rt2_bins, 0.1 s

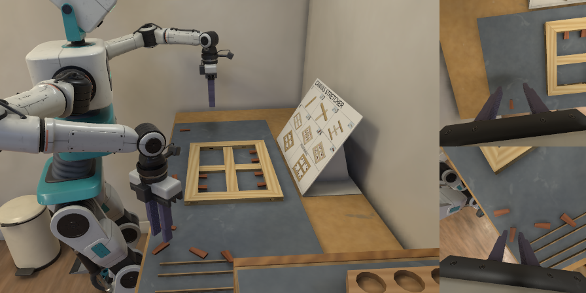R 215 -492 57, 0 0 -100, 58 -82 0, 30. L 540 160 153, 0 0 -100, -23 -97 0, 58. Base. Camera 178 -1150 613, 26 86 -45, 95 -30 -3

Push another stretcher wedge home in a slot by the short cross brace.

0 129 128 121 128 128 128 195 128 128 128 128 128 128 139 128 128 128
